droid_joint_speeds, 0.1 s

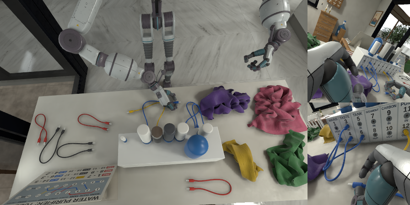R joints 70 37 -106 102 -7 -31 141, 603 72 10, 1 71 -71, 100 -2 0, 11, tips 24 36 133, 26 81 135, 9 54 93. L joints -26 66 17 97 -24 46 143, 478 482 190, 8 -90 -43, -98 0 -18, 12, tips 24 -35 133, 26 -81 135, 8 -55 93. Torso joints 554. Base. Camera 1049 -53 970, -43 -2 -90, 6 100 -5

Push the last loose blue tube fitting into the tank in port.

[-0.01, -0.02, -0.02, -0.05, -0.06, 0.04, 0.06, 0.91, 0.000, 0.000, 0.000, 0.000, 0.000, 0.000, 0.000, 0.000, 0.000, 0.00, 0.00, 0.01, 0.00, 0.00, 0.00, 0.00, 0.90, 0.000, 0.000, 0.000, 0.000, 0.000, 0.000, 0.000, 0.000, 0.000, -0.003, 0.000, 0.000, 0.00]
